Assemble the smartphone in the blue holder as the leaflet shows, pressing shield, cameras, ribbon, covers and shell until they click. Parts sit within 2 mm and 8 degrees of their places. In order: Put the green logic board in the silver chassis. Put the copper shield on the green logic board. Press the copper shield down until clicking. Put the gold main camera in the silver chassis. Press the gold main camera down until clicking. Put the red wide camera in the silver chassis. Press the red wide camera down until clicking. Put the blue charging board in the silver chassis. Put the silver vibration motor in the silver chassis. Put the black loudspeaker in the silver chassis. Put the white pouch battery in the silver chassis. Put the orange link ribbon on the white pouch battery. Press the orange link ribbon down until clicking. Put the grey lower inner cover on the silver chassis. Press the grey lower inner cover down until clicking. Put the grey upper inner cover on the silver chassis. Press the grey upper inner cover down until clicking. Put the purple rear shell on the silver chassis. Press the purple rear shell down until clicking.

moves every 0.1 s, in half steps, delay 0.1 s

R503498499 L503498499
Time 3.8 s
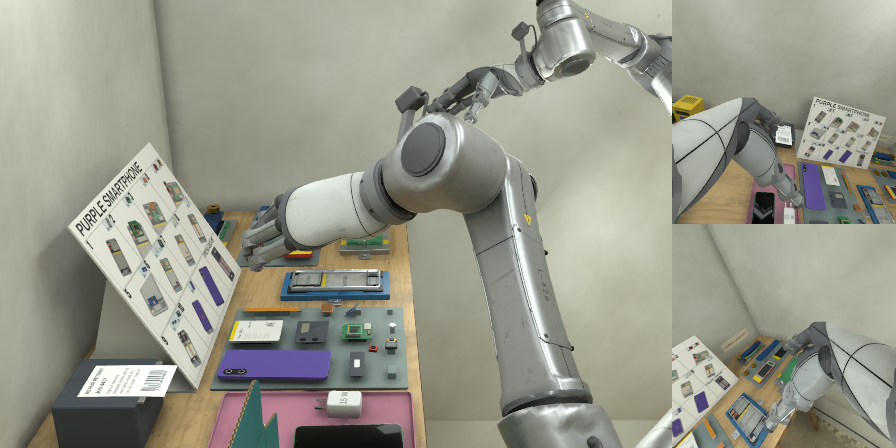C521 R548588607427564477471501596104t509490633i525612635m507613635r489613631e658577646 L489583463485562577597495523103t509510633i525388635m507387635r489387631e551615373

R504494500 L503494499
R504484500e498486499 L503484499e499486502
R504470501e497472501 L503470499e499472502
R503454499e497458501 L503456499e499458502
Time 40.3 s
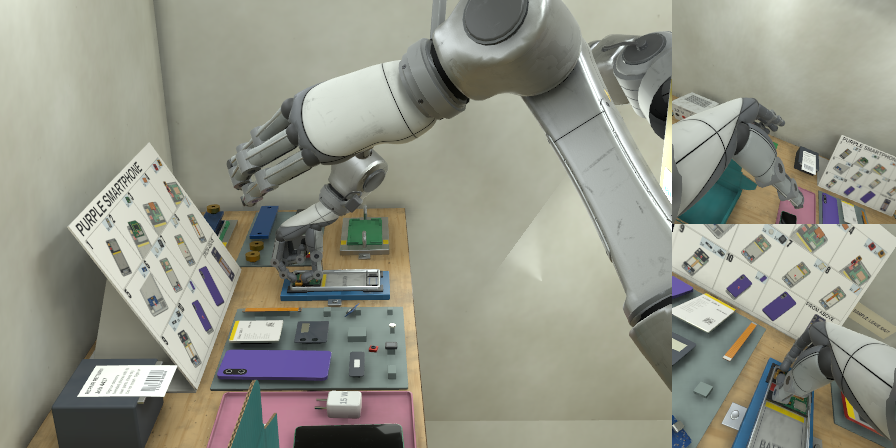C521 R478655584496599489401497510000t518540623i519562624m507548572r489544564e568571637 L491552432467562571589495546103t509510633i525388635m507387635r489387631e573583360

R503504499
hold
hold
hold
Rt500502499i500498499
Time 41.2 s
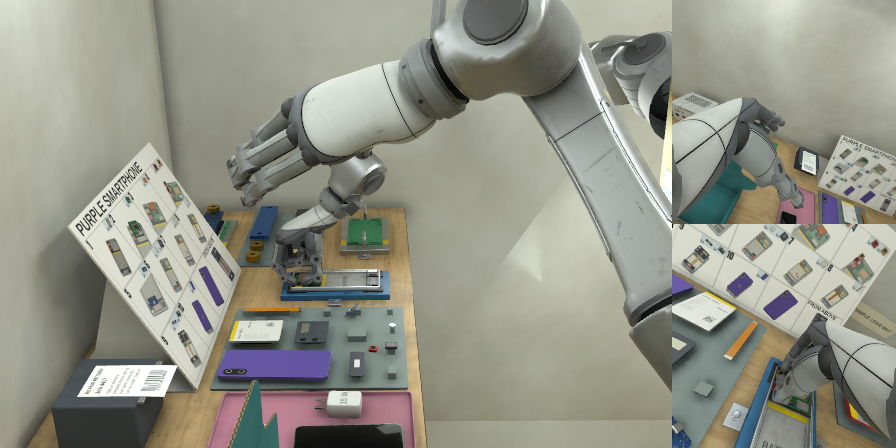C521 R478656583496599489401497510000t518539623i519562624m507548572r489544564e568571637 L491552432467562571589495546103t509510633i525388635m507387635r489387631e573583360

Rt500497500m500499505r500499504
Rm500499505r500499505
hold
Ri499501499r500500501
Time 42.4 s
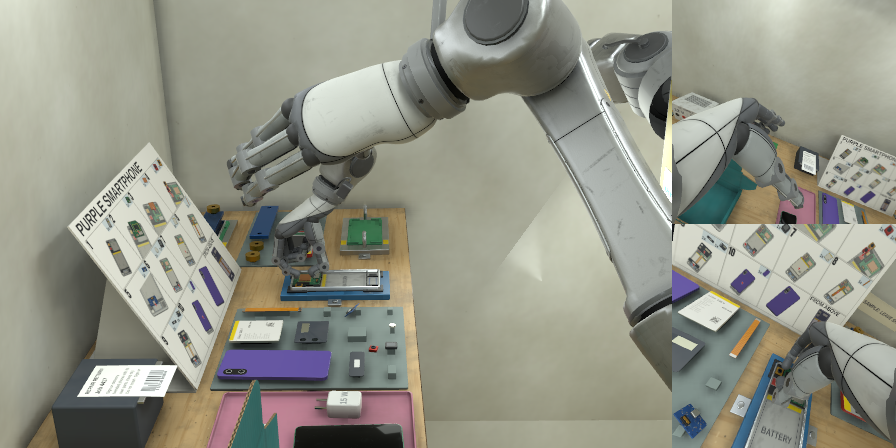C521 R481652583511598487401513510005t517536623i518566624m507547579r489543571e566568636 L491552432467562571589495546103t509510633i525388635m507387635r489387631e573583360

hold
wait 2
R503508499
R503518499501500498500
R502522501
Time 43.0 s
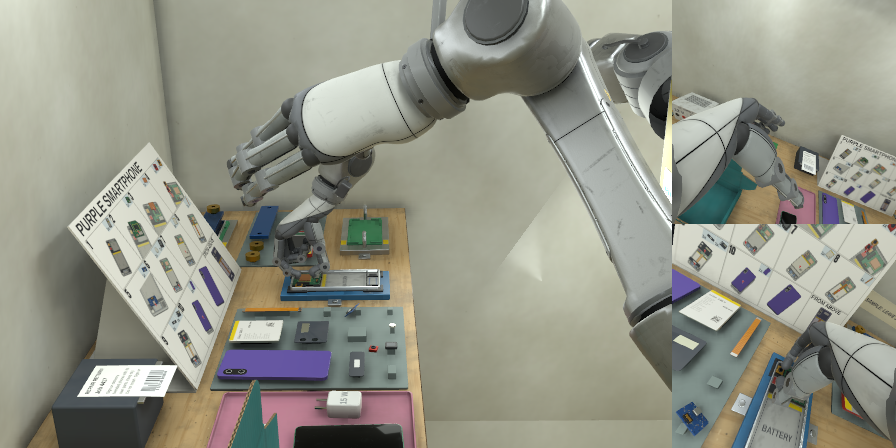C521 R481654583512598486401514510004t517536623i518566624m507547580r489543571e565569636 L491552432467562571589495546103t509510633i525388635m507387635r489387631e573583360

R500518500
R500516500
R502520501
R503526499i499502502
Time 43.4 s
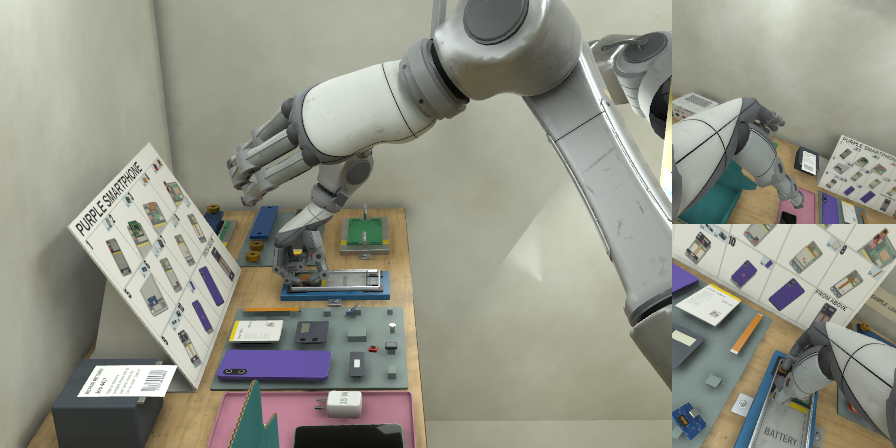C521 R481656583512598486402514510003t517536623i519564622m507547580r489543571e565571635 L491552432467562571589495546103t509510633i525388635m507387635r489387631e573583360

R504530500i499503504
R507528498i498506506
Ri498508507
Ri498510508
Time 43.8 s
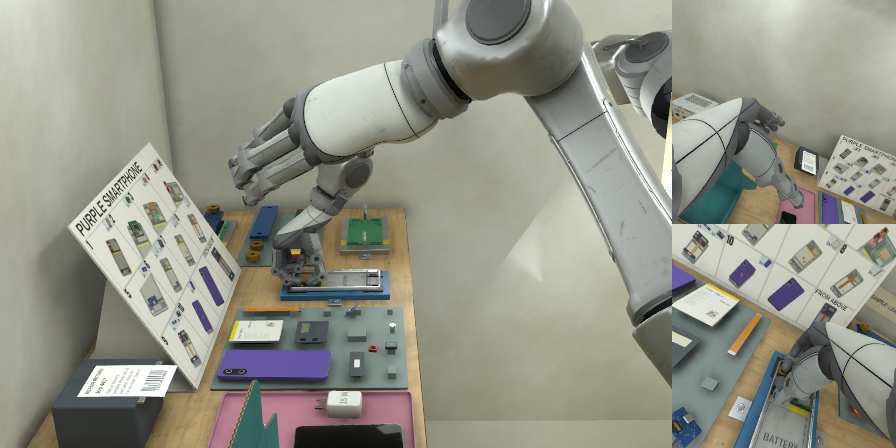C521 R479657583511598486401513510001t517536623i520559619m507547580r489543571e564572635 L491552431467562571589495546103t509510633i525388635m507387635r489387631e573583360

Ri497511509
R511524498i497513510
R511514498i497514510
R511504498i497515510
R511498500i497515509
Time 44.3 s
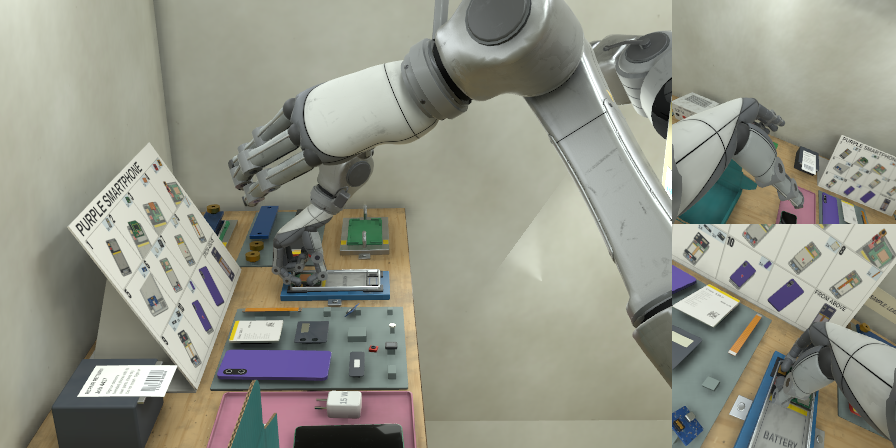C521 R480656583511598486401513510002t517536623i519561622m507547580r489543571e565571635 L491552431467562571589495546103t509510633i525388635m507387635r489387631e572583360

R509492499i497515507
R506486500
R502482501
R502484501i498507501
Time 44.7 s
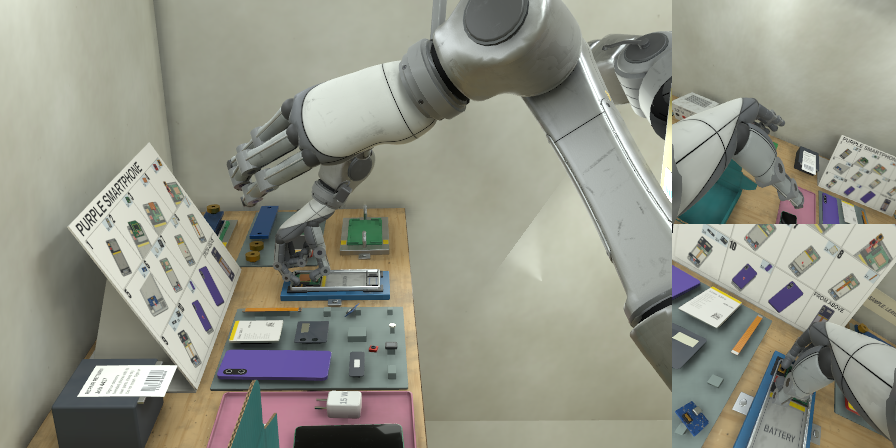C521 R481654583513598486402514510008t517536623i517573629m507547580r489543571e565570636 L491552432467562571589495546103t509510633i525388635m507387635r489387631e572583360

R503484499i501494496
Ri502490495
Ri502491496
Ri501495498
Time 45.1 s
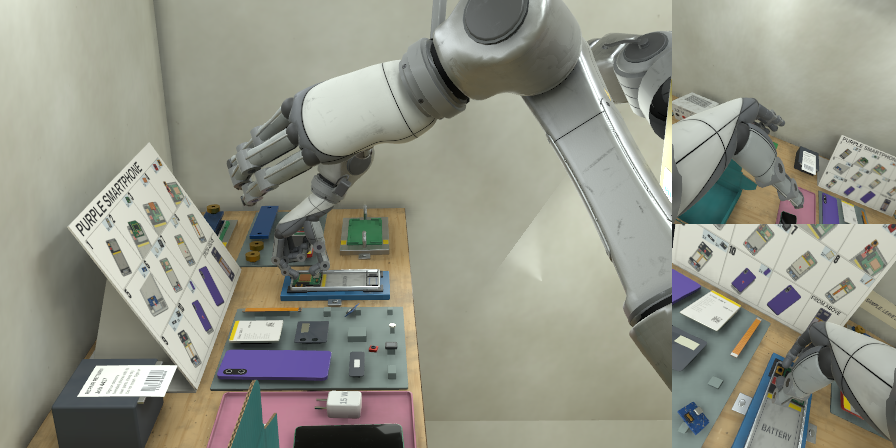C521 R481652583513598486402514510006t517536623i518569625m507547580r489543571e566568636 L491552432467562571589495546103t509510633i525388635m507387635r489387631e573583360

hold
R502498501
hold
Rt500501499
hold
R503498499t500500499
R503492497499506502500t500499500
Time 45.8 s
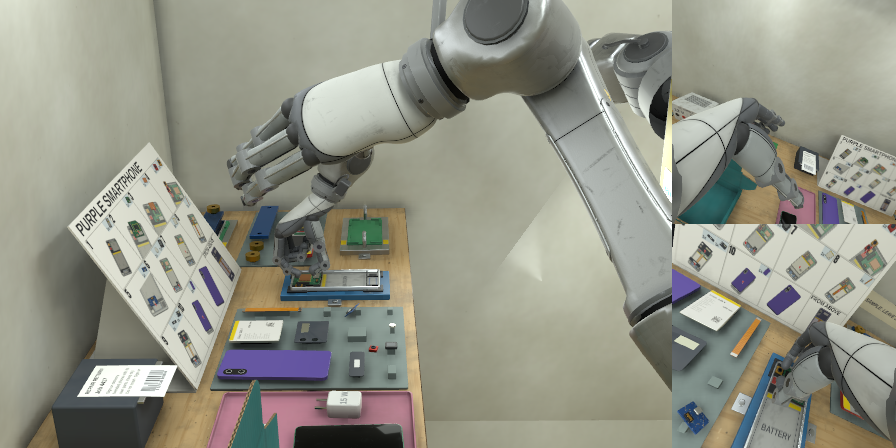C521 R481652583513598486402514510004t517536622i519566624m507547580r489543571e566568636 L491552432467562571589495546103t509510633i525388635m507387635r489387631e573583360

R507486494501512503500
R513482483501522503500
R520478469501532503500
R525480460501536503500
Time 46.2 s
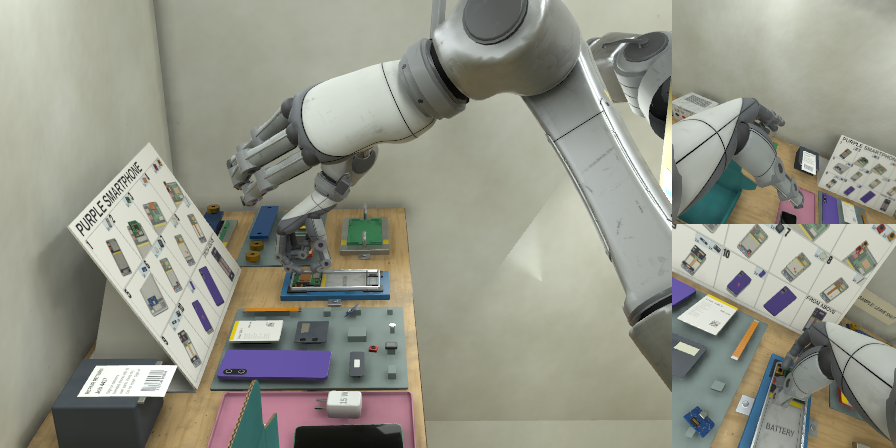C521 R482650582510598485403513519005t517535622i519566624m507547580r489543571e566567636 L491552432467562571589495546103t509510633i525388635m507387635r489387631e573583360

R529484457503538503500
R529488455503538503500
R530490454503540503500
R531492452503540503500
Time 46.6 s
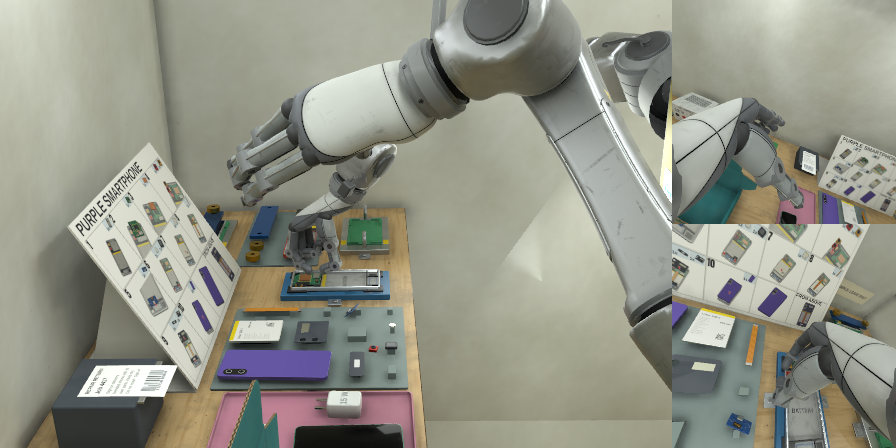C521 R487646573504599484411510544005t517535622i519566624m507547580r489543571e562566633 L491552432467562571589495546103t509510633i525388635m507387635r489387631e573583360

R531494452503538503500
R530496454504538501500
R530498454504538501500
R531498452504538501500
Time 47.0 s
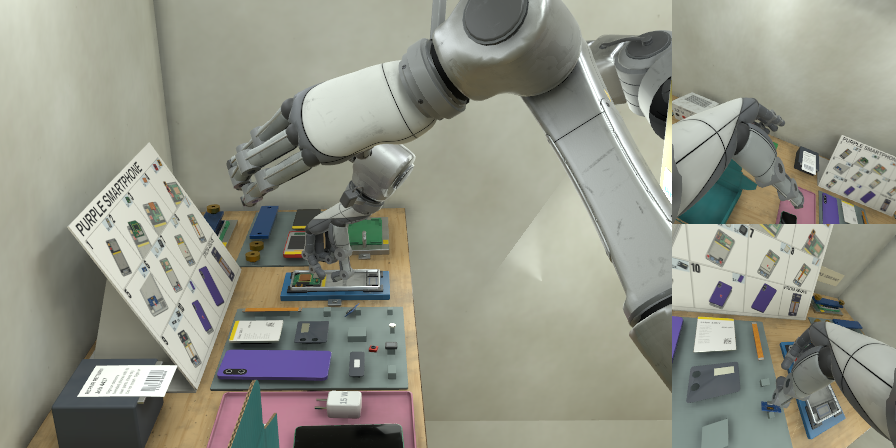C521 R493645563497599486427507568005t517535622i519566624m507547580r489543571e554570626 L491552432467562571589495546103t509510633i525388635m507387635r489387631e573583360

R532500450504540501500
R532500450504540501500
R531502452504538500500e450512428
R531504452504538500500e449494425
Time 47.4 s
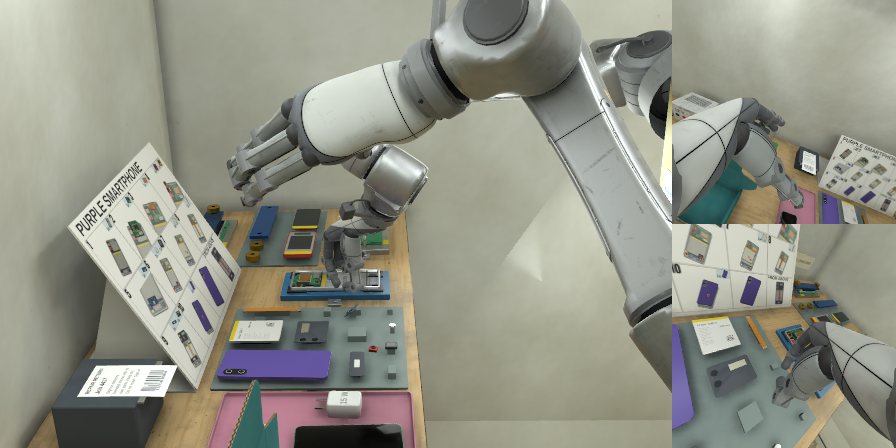C521 R498645553491599489449505586005t517535622i519566624m507547580r489543571e545575615 L491552431467562571589495546103t509510633i525388635m507387635r489387631e573583360

R531504452504538500500e450486422
R531506452504538500500e455486421
R530506454504540500500e459486421
R529508455504540500500e464484420
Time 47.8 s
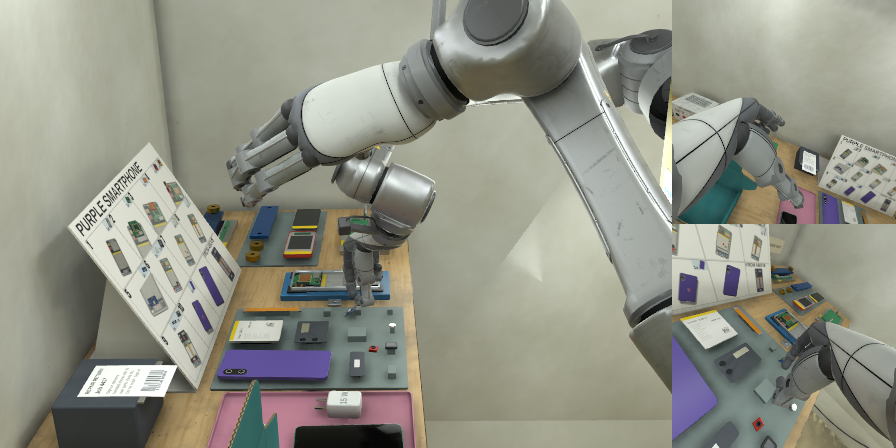C521 R504646543488599495474502597005t517535622i519566624m507547580r489543571e535573600 L491552431467562571589495546103t509510633i525388635m507387635r489387631e573583360

R528510455505538498500e469490418
R527514457503538497500e475492424
R525518460503538499500e480494428
R519518471503536499500e486496441
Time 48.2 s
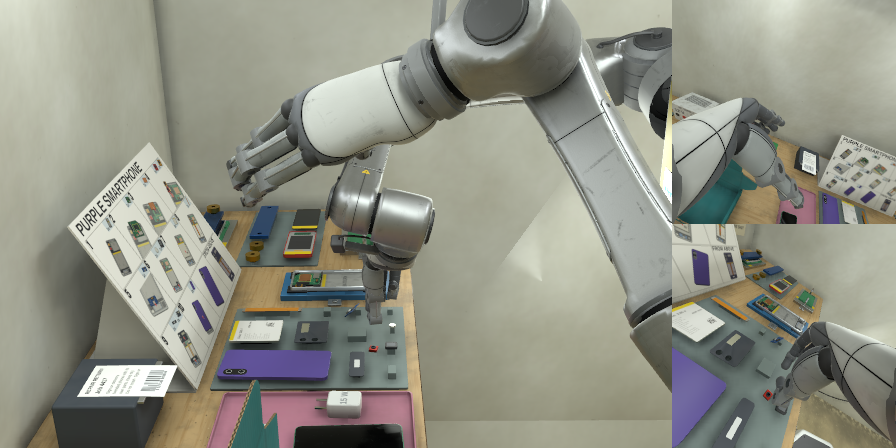C521 R509649534488599502502499600005t517535622i519566624m507547580r489543571e528571584 L491552431467562571589495546103t509510633i525388635m507387635r489387631e573583360

R513518481503532499500e490496453
R507514492503522499500e494498470
R503508499500514500500e496496482
R502504501
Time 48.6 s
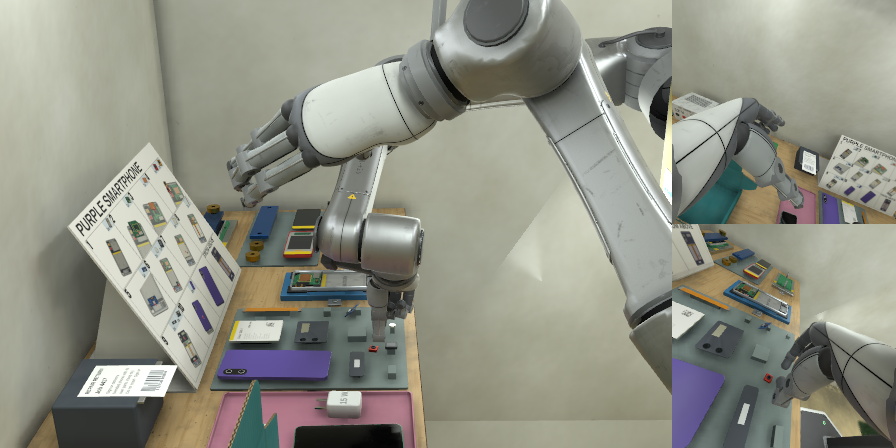C521 R512652529489599507525496597005t517535622i519566624m507547580r489543571e526570574 L491552431467562571589495546103t509510633i525388635m507387635r489387631e573583360

hold
hold
hold
hold
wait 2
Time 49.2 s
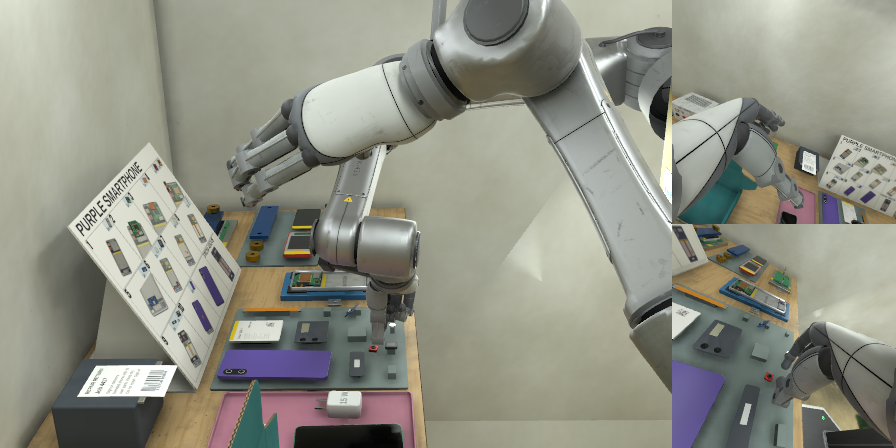C521 R512653529489599506527497596005t517535622i519566624m507547580r489543571e526569573 L491552431467562571589495546103t509510633i525388635m507387635r489387631e573583360

hold
R503498503
hold
R501498503
hold
R501500503
R497508503
R490516505e497500484
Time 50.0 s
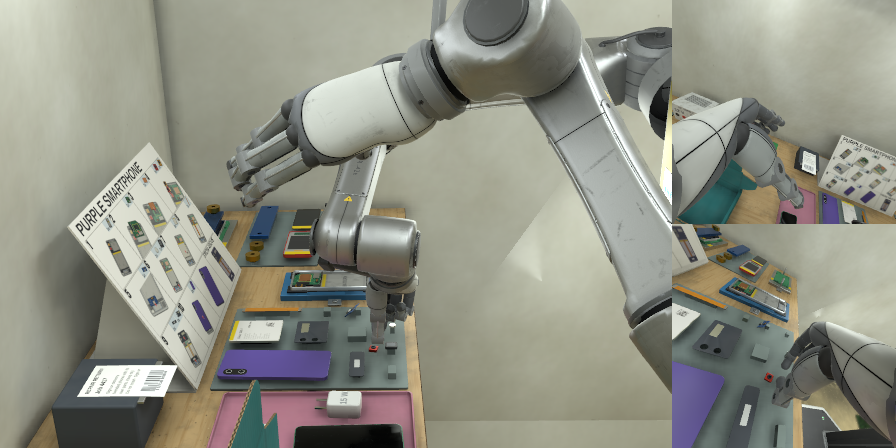C521 R512653529489599506527497596005t517535622i519566624m507547580r489543571e526569574 L491552431467562571589495546103t509510633i525388635m507387635r489387631e573583360

R488524504e496492477
R490526505e496488477
R496520505e497492484
R500510504500500500500e498492489
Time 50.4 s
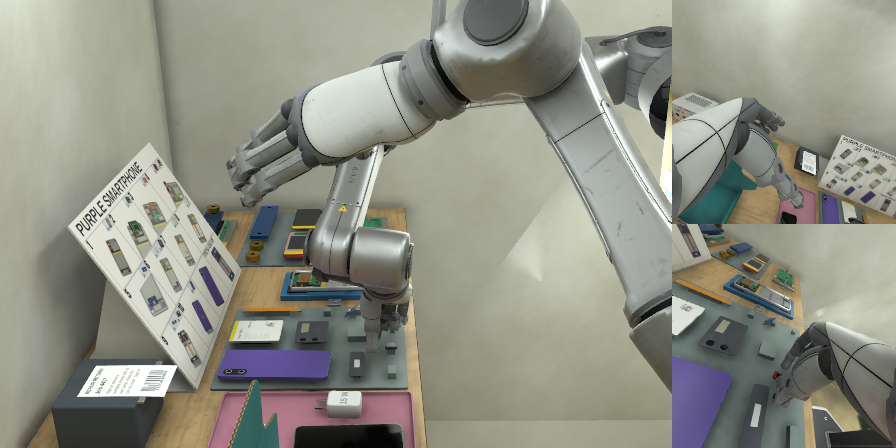C521 R510658530489599507527496596005t517535622i519566624m507547580r489543571e525568571 L491552431467562571589495546103t509510633i525388635m507387635r489387631e573583360

R503504503e498494489
Re500500496
hold
Rt500501500i500497499
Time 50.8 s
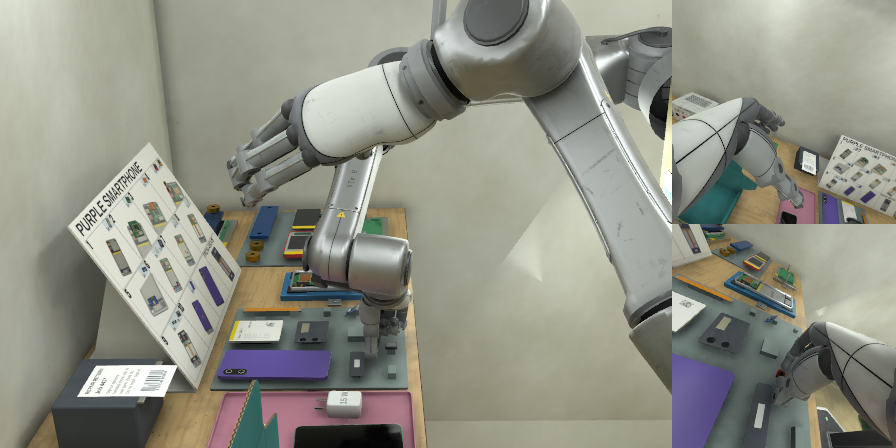C521 R509660530489599507527496596005t517535622i519566624m507547580r489543571e525566569 L491552431467562571589495546103t509510633i525388635m507387635r489387631e573583360

Rt501504500i501494499
hold
Rt501504500i501495500
Rt500500501i499500500
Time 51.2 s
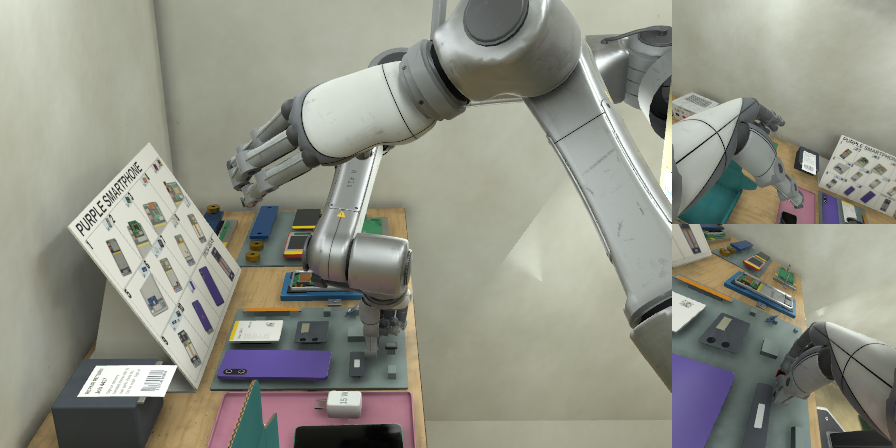C521 R509660530489599507527496596000t518538622i519562624m507547580r489543571e525566569 L491552431467562571589495546103t509510633i525388635m507387635r489387631e573583360

Rt500503499i500497498m500500499r500500499
Rt500504498m500500497r500500497
R502496501t501505498i501495498m500500496
R502490501r500500497
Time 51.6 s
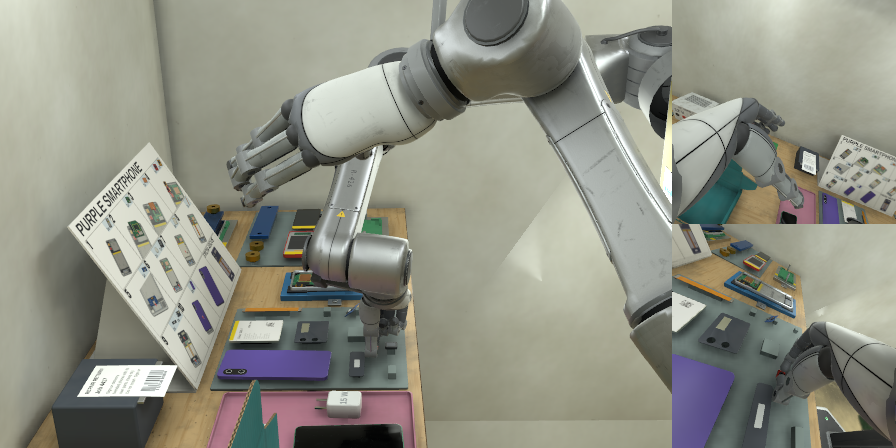C521 R509660530489599507527496596000t518538623i519561624m507547579r489543570e525566569 L491552431467562571589495546103t509510633i525388635m507387635r489387631e573583360

R502484501m500500497r500500497
R501482503m500500497r500500497
R501478503
R502476501m500501497r500501498
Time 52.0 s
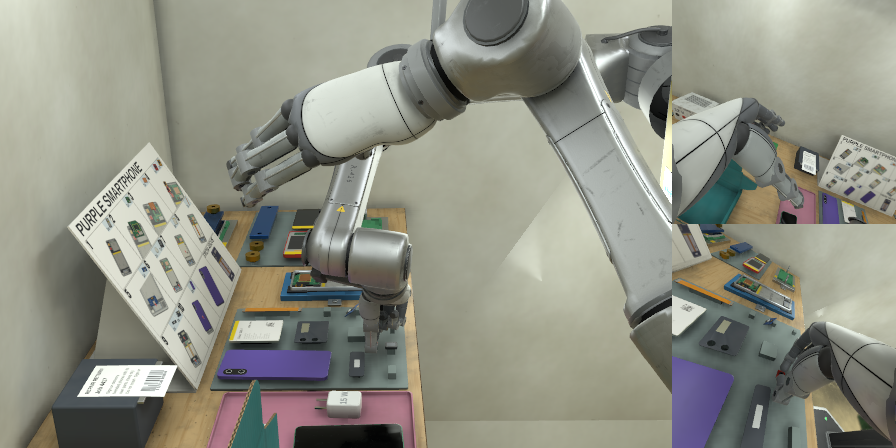C521 R509657530489599507527496596000t518538622i519561624m507547574r489543566e525565570 L491552431467562571589495546103t509510633i525388635m507387635r489387631e573583360

R502484501
hold
hold
R500492504500496500500
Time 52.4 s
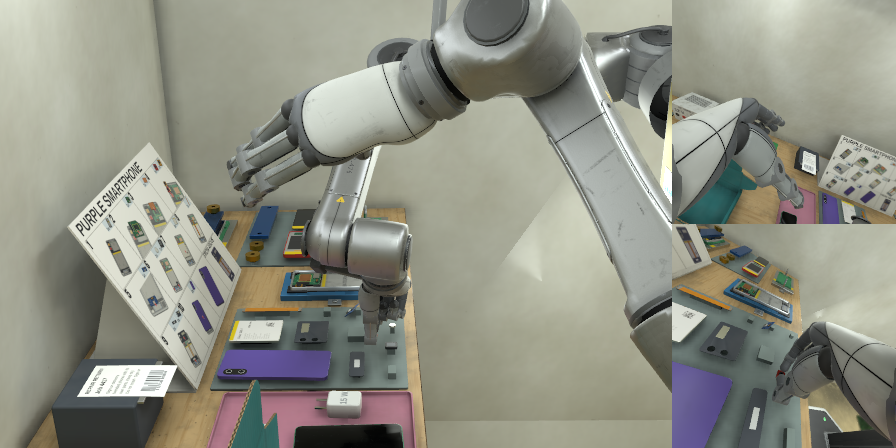C521 R509654530489599507527496596000t518538622i519561624m507548572r489544564e525563570 L491552431467562571589495546103t509510633i525388635m507387635r489387631e573583360

R500484506500488500500
R496478518500478500500
R490476528500468500500
R483476539500464500500
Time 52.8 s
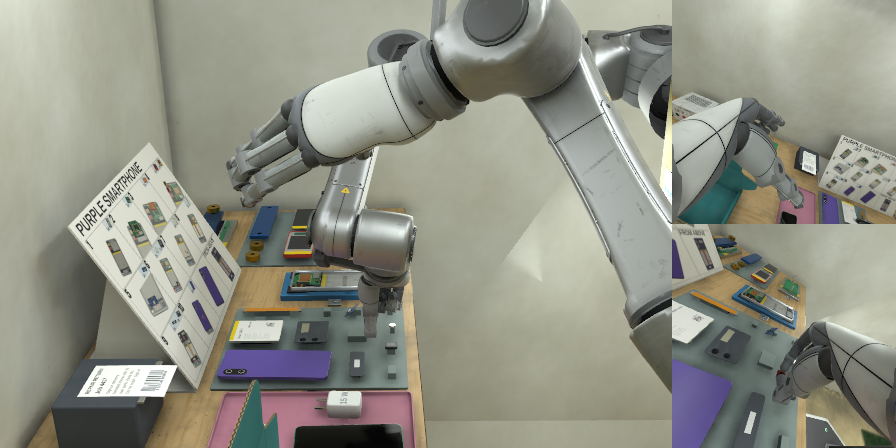C521 R508651532489599506516496599000t518538622i519561624m507548572r489544564e525560572 L491552431467562571589495546103t509510633i525388635m507387635r489387631e573583360

R481480546500462500500
R478484547500462500500
R480488548500462500500
R477490549502462501500
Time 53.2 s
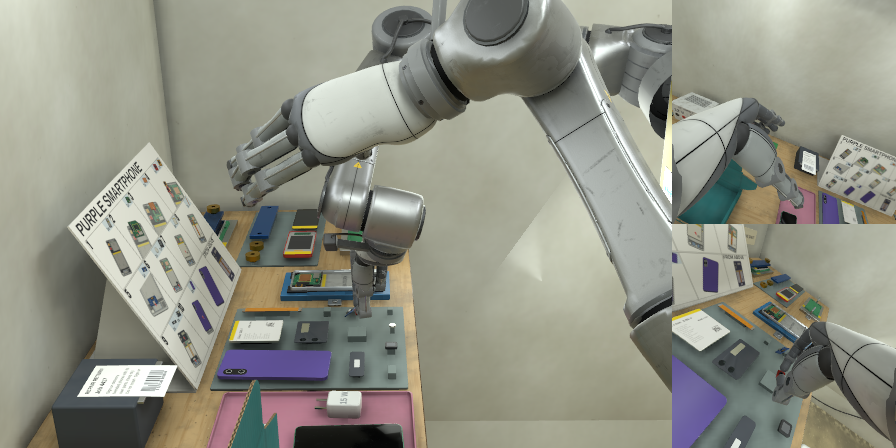C521 R504648541488599502488496599000t518538622i519561624m507548572r489544564e527552580 L491552431467562571589495546103t509510633i525388635m507387635r489387631e573583360

R477492549502462501500
R477492549500462500500
R479494550500462500500
R479496550499462502500
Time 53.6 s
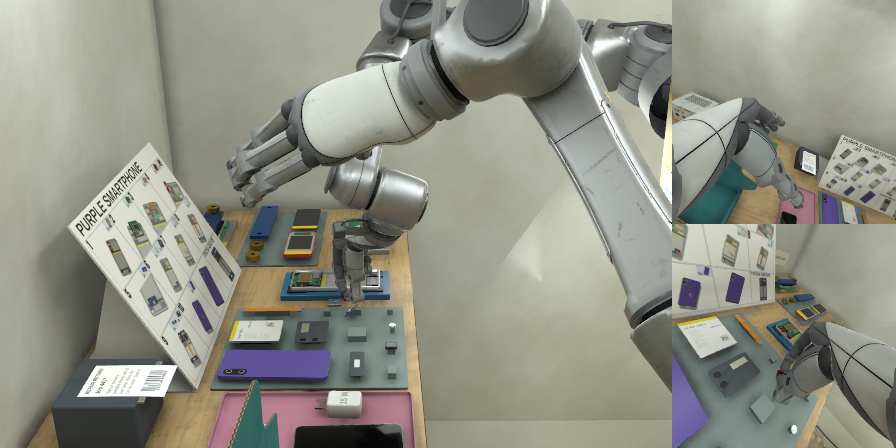C521 R499646551488599499461496592000t518538622i519561624m507548572r489544564e531546591 L491552431467562571589495546103t509510633i525388635m507387635r489387631e573583360

R477498549499462502500
R477498549500462500500
R477500549500462500500
R477502549499462502500
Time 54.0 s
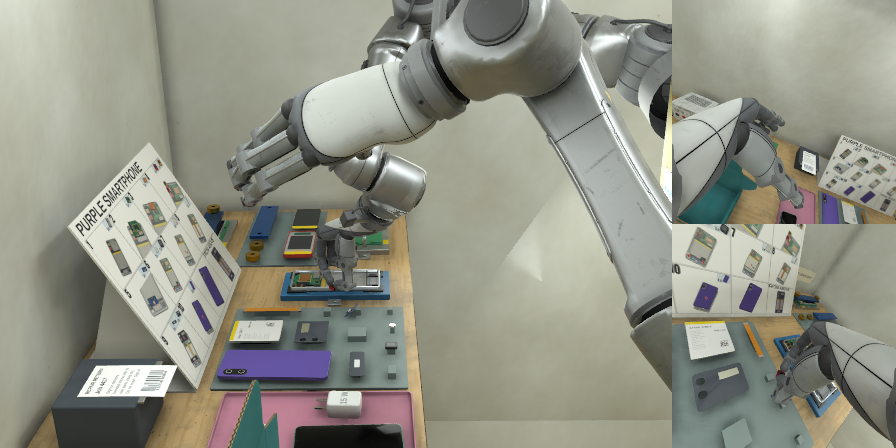C521 R494646561489599496437496578000t518538622i519561624m507548571r489544564e537541602 L491552431467562571589495546103t509510633i525388635m507387635r489387631e573583360

R479504550499462502500
R477504549499460502500e533488542
R478506547499462502500e532490540
R478508547499462502500
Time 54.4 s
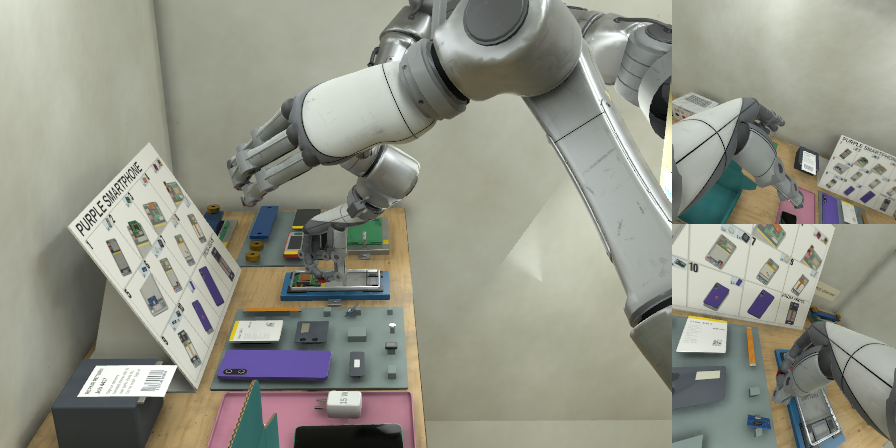C521 R489647571490599493418496557000t518538622i519561624m507548571r489544564e545539613 L491552432467562571589495546103t509510633i525388635m507387635r489387631e573583360

R478512547500462500500
R479516544500462500500
R482518538499462502500
R487520529499466502500
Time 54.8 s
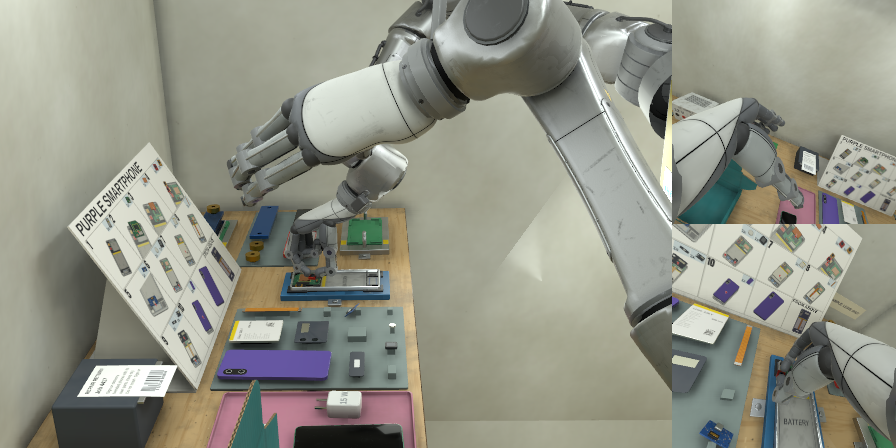C521 R484651581493599491404495528000t518538622i519561624m507548571r489544564e552538621 L491552432467562571589495546103t509510633i525388635m507387635r489387631e573583360

R492520521499470502500
R498514512499478502500e507516511
R500508504500486500500e505520510
Re500514504
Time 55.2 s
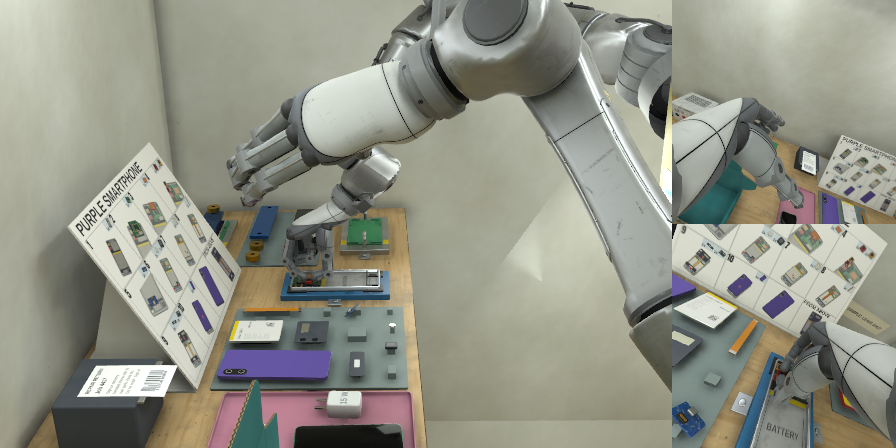C521 R482654584494599490401495512000t518538622i519561624m507548571r489544564e554540623 L491552432467562571589495546103t509510633i525388635m507387635r489387631e573583360

hold
hold
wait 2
R502500501
hold
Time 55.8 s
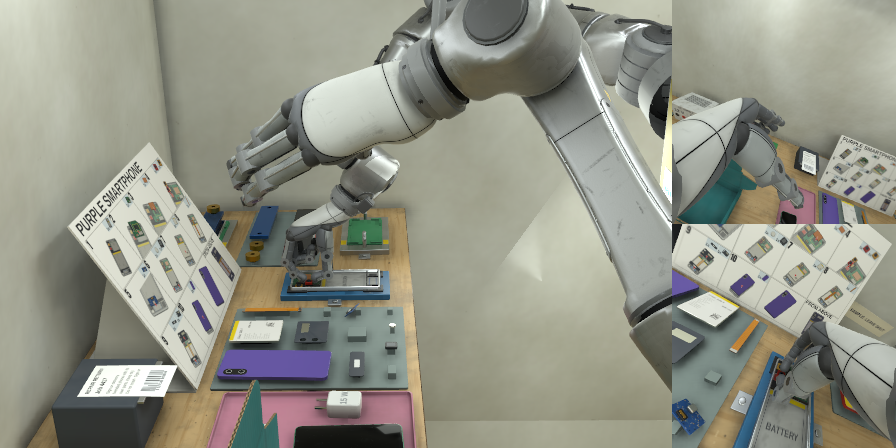C521 R482655583494599489401495511000t518538622i519561624m507548571r489544564e554541625 L491552432467562571589495546103t509510633i525388635m507387635r489387631e573583360

hold
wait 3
R501498496
hold
hold
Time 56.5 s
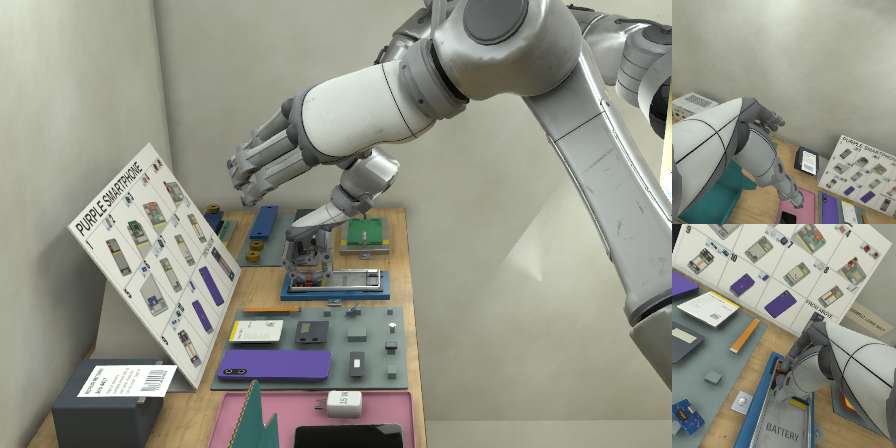C521 R482655583494599489401495511000t518538622i519561624m507548571r489544564e554542624 L491552432467562571589495546103t509510633i525388635m507387635r489387631e573583360

hold
R503502499
R503504497499500502500
R503506497
R503504499
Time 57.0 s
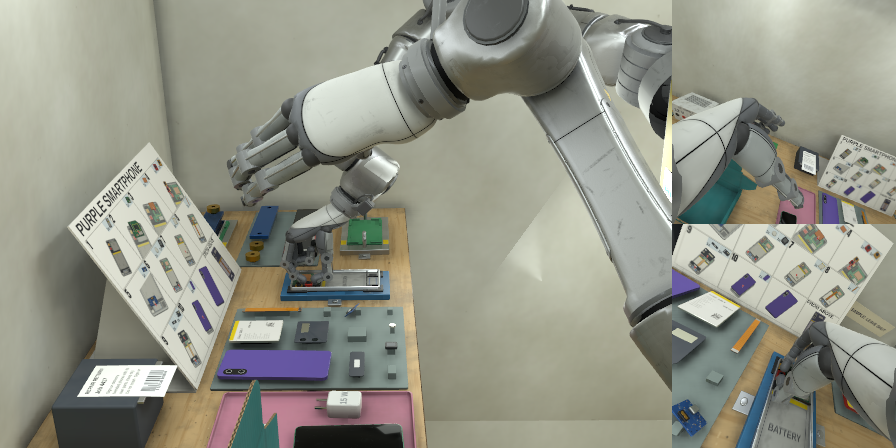C521 R482655583494599489401495511000t518538622i519561624m507548571r489544564e554542625 L491552432467562571589495546103t509510633i525388635m507387635r489387631e573583360

hold
hold
Rt500502499i500498499
Rt500499500i500499500
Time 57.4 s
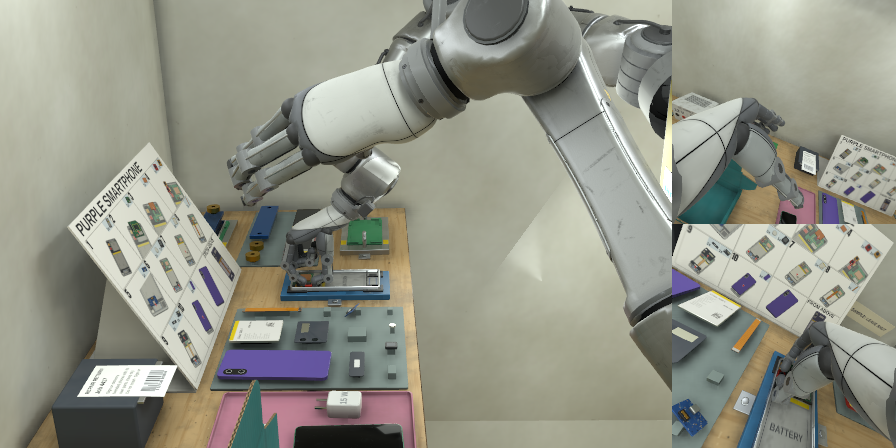C521 R482656583493599489401495511000t518538622i519561624m507548571r489544564e554543625 L491552432467562571589495546103t509510633i525388635m507387635r489387631e573583360

R502500501i500501500
Rt500499500
Rt500499500i500502500
Rt499497500i499504500m500500502r500499503
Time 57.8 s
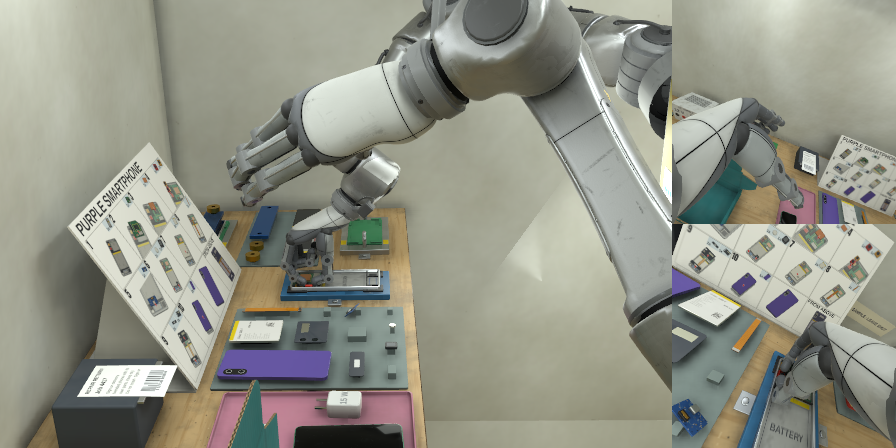C521 R482656583493599489401495511002t517537622i519562624m507548571r489544564e554543625 L491552432467562571589495546103t509510633i525388635m507387635r489387631e573583360

Rt500498500m500499505r500499505
Rm500499506r500499505
Rm500499505r500500504
R503494499
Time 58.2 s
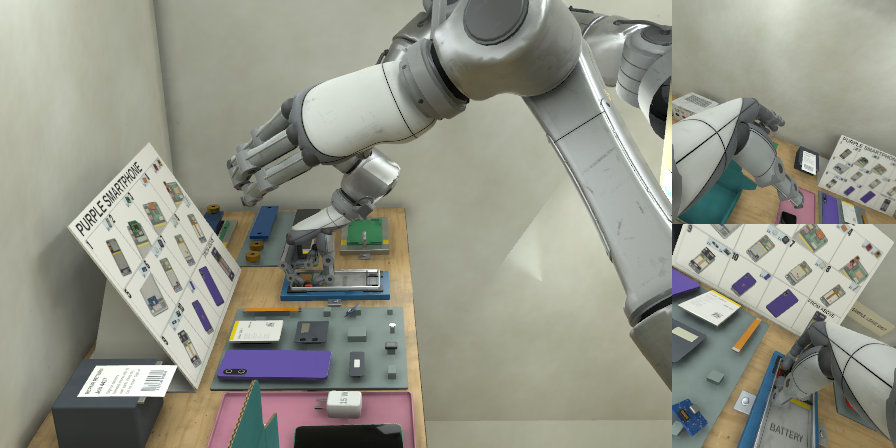C521 R482656583493599489401495511005t517535622i518566624m507547576r489543568e554543625 L491552432467562571589495546103t509510633i525388635m507387635r489387631e573583360

R511488498500500494500m500500502
R525478496497500484500
R531478497498500478500t500497500i500503500r500500501e489450472
R524484498498500478500t499494500i499506500m500501501e484460468
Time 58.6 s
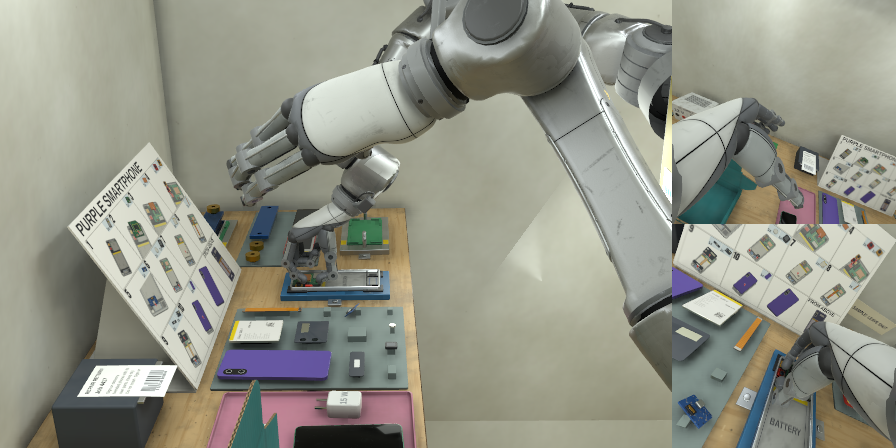C521 R485654582499599488401500511005t517535622i518566624m507546579r489543571e554539623 L491552432467562571589495546103t509510633i525388635m507387635r489387631e573583360

R513490499497500484500t499492500i499508500
hold
hold
hold
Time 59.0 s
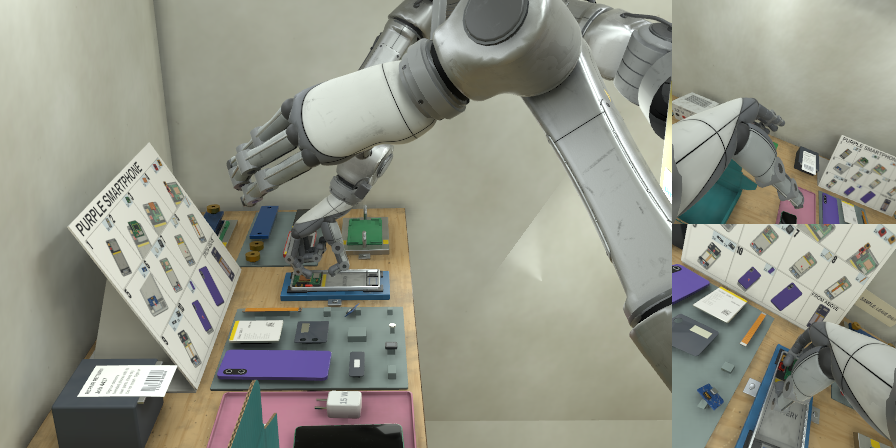C521 R488652582509599487401511511017t516528622i517574624m507547580r489543571e552533619 L491552431467562571589495546103t509510633i525388635m507387635r489387631e573583360

hold
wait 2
R502498494
R502498490e499512504
R502504490e498520506
